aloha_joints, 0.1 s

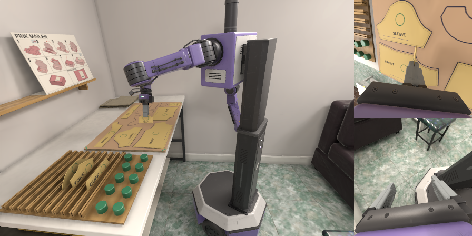R joints 17 6 -5 34 43 -33 -33, -78 -293 466, -65 14 -75, -1 98 19, 94. L joints 72 61 87 110 -67 -122 -59, 415 325 898, -18 35 -92, 42 -82 -39, 1. Torso joints 816. Base. Camera -329 927 1286, 58 -70 -41, -79 -62 -7
[1.264, 1.065, 1.519, 1.920, -1.169, -2.130, -1.037, 0.01, 0.300, 0.100, -0.091, 0.600, 0.743, -0.568, -0.571, 1.00, 0.816, 0.000, 0.000, 0.000]

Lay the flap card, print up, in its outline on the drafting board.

[1.283, 0.784, 1.491, 1.806, -1.182, -2.252, -1.092, 0.00, 0.299, 0.100, -0.091, 0.598, 0.743, -0.569, -0.570, 1.00, 0.816, 0.000, 0.000, 0.000]
